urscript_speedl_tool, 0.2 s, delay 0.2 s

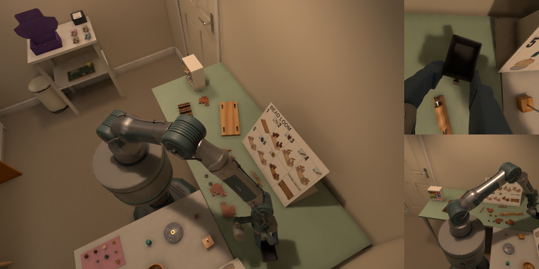R 134 1068 169, 2 94 -35, -99 -1 -11, 55. Base. Camera 1164, -8 82 56, 100 10 0

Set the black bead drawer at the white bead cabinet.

speedl(in_tool([-0.008, 0.008, -0.006, 0.00, 0.00, 0.00]), a=5)
rq_move(126)
set_base([0.000, 0.000, 0.00])
